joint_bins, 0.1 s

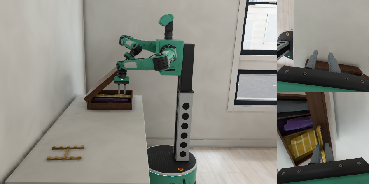R joints 100 20 -94 134 -119 99 24, 452 -21 347, 62 0 -78, 78 -1 62, 12. L joints 81 77 -93 124 81 -80 -42, 446 376 202, 1 -1 -100, 100 0 1, 31. Torso joints 769. Base. Camera 368 2210 686, -3 -97 -25, -100 2 2

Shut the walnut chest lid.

125 125 123 132 124 130 135 28 128 128 128 128 128 128 128 72 129 128 128 128
